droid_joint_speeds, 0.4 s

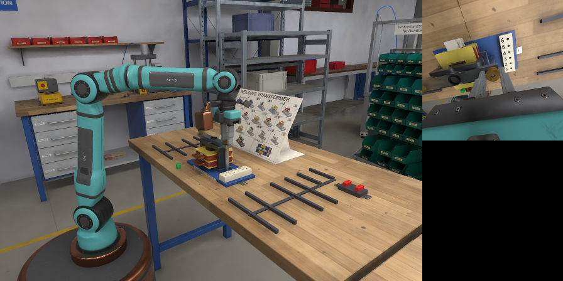R joints 60 4 89 0 88 134, 381 -551 145, 0 0 -100, -25 -97 0, 29. Base. Camera -443 -1233 495, 70 65 -31, 67 -74 -3

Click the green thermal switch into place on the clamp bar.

[0.00, 0.00, -0.01, 0.00, 0.02, 0.01, 0.64, 0.000, 0.000, 0.000]
